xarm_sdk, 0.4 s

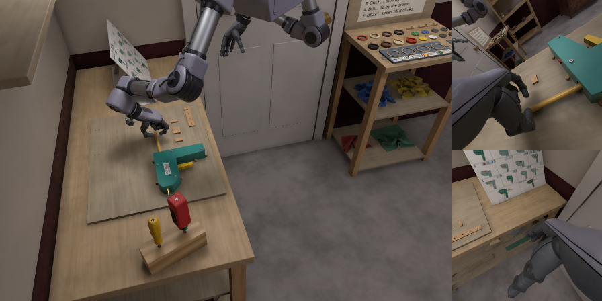R 222 -65 1049, -37 43 -82, 92 6 -39, 96, tips 15 -12 123, 26 105 124, 5 106 125, -16 106 122, -40 102 103. L 223 454 907, 0 0 -100, 44 90 0, 11, tips 16 -28 109, 23 -65 110, 5 -44 74, -11 -40 66, -27 -37 60. Base. Camera -706 1142 1846, 47 -57 -68, -79 -61 -4
right.set_servo_cartesian([221.9, -64.5, 1049.2, -154.9, -24.9, 82.4])
right.set_gripper_position(850)
right.move_thumb(15.0, -12.1, 123.1)
right.move_index(25.9, 105.4, 124.4)
right.move_middle(5.0, 106.3, 125.3)
right.move_ring(-16.1, 106.2, 121.7)
right.move_little(-39.7, 102.0, 103.2)
left.set_servo_cartesian([223.2, 454.5, 907.2, -179.9, 0.0, 153.8])
left.set_gripper_position(101)
left.move_thumb(15.6, -28.0, 108.6)
left.move_index(22.5, -65.2, 109.8)
left.move_middle(5.0, -43.5, 74.4)
left.move_ring(-11.3, -40.0, 66.0)
left.move_little(-26.9, -37.1, 59.5)
base.move(0.0, 0.0, 0.0)

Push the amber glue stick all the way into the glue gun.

right.set_servo_cartesian([222.0, -64.3, 1049.2, -154.8, -25.0, 82.4])
left.set_servo_cartesian([223.1, 453.7, 902.4, -179.9, -0.1, 153.2])
left.set_gripper_position(104)
left.move_thumb(15.7, -28.0, 108.6)
left.move_index(22.5, -64.9, 110.1)
left.move_middle(5.0, -43.5, 75.0)
left.move_ring(-11.4, -40.5, 65.9)
left.move_little(-27.1, -36.8, 59.5)
base.move(-0.2, -0.1, 0.0)
